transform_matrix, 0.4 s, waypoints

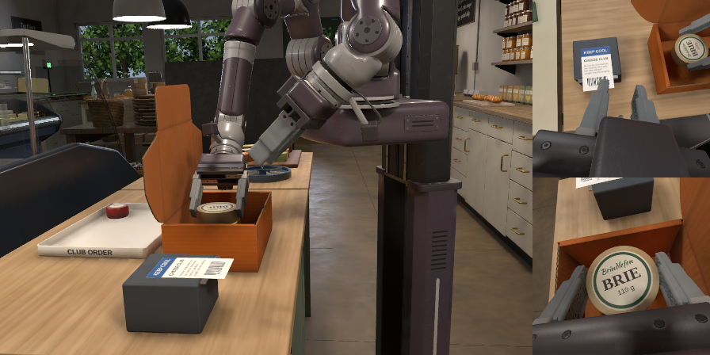R 353 171 103, 23 73 -64, 95 -30 0, 79. L 293 378 239, 64 -30 -71, -53 -84 -12, 30. Base. Camera 421 1082 351, -18 -96 -21, -98 19 -3
right matrix: 0.189 0.954 0.231 0.353 0.614 -0.298 0.731 0.171 0.767 0.004 -0.642 0.103; gripper: 0.079
left matrix: 0.559 -0.527 0.641 0.293 -0.453 -0.841 -0.296 0.378 0.694 -0.125 -0.709 0.239; gripper: 0.030
base: 0.000 0.000 0.000

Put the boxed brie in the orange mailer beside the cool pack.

right matrix: 0.190 0.955 0.229 0.360 0.615 -0.297 0.730 0.180 0.765 0.002 -0.644 0.042; gripper: 0.077
left matrix: 0.558 -0.527 0.640 0.294 -0.453 -0.841 -0.297 0.378 0.695 -0.124 -0.708 0.238
